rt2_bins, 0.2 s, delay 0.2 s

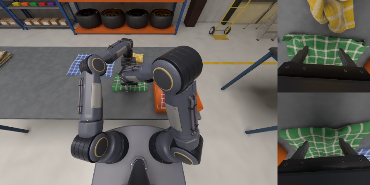R 472 65 877, 37 0 -93, 0 100 0, 88. L 615 78 875, -13 -1 -99, 0 -100 0, 88. Base. Head 0 58. Camera 42 0 1452, 53 0 -85, 0 -100 0

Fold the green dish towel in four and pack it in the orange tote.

0 128 129 120 128 128 128 51 128 127 120 128 128 128 52 128 128 128 128 128
